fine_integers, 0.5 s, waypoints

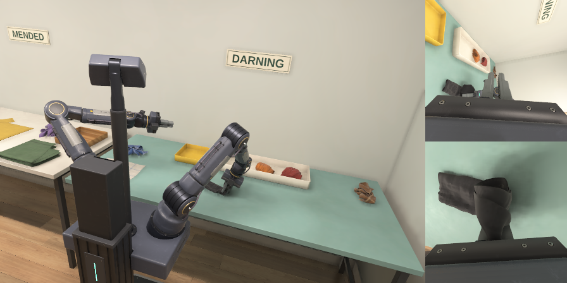R 448 -315 30, 0 34 -94, 0 -94 -34, 13. L 470 27 356, 63 -76 -18, -15 -34 93, 8. Base. Camera -791 -537 861, 89 23 -40, 28 -96 8
44802,-31505,2970,-27945,10,-65,1276,47023,2668,35575,17798,3218,7438,756,0,0,0

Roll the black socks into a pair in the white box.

44885,-31355,2922,-27923,31,-63,5275,47035,2713,35566,17737,3271,7515,899,3,-7,0
